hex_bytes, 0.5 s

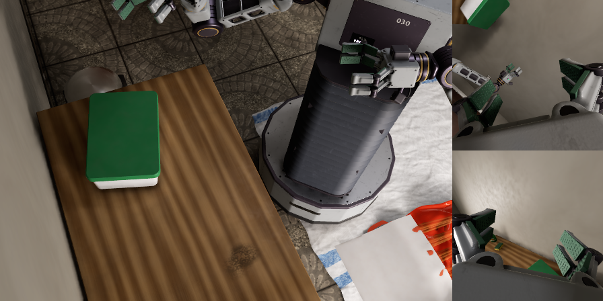R -165 840 825, -48 9 -87, -77 44 47, 112. L 311 844 688, -100 7 0, -3 -32 -95, 112. Camera 1362, 5 87 49, 100 -5 0

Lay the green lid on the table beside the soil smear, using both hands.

74E8AA8AB87E6A073E0028F17929B181783D968000
